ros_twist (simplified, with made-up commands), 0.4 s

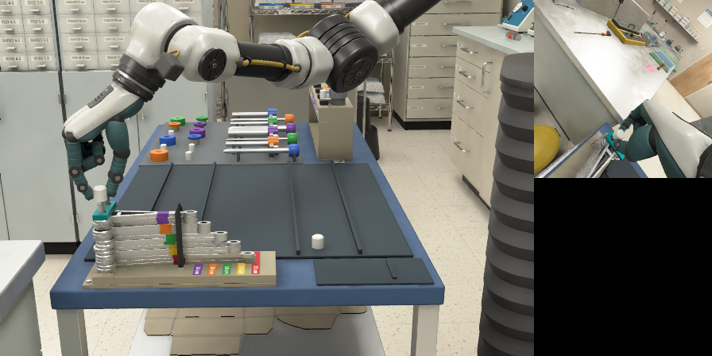R 511 -648 136, 0 0 -100, 65 -76 0, 3, tips 15 35 124, 16 61 125, 7 45 63, -10 42 56, -22 41 51. Base. Camera 1245 -138 426, -89 -33 -31, -34 94 -1

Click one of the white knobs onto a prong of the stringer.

twist: {linear: {x: 0.002, y: 0.000, z: -0.013}, angular: {x: 0.00, y: 0.00, z: 0.00}}
gripper: {position: 0.000}
thumb: {thumb_x: 0.000, thumb_y: 0.000, thumb_z: 0.000}
index: {index_x: 0.000, index_y: 0.000, index_z: 0.000}
middle: {middle_x: 0.000, middle_y: 0.000, middle_z: 0.000}
ring: {ring_x: 0.000, ring_y: 0.000, ring_z: 0.000}
little: {little_x: 0.000, little_y: 0.000, little_z: 0.000}
cmd_vel: {linear: {x: 0.000, y: 0.000}, angular: {z: 0.000}}
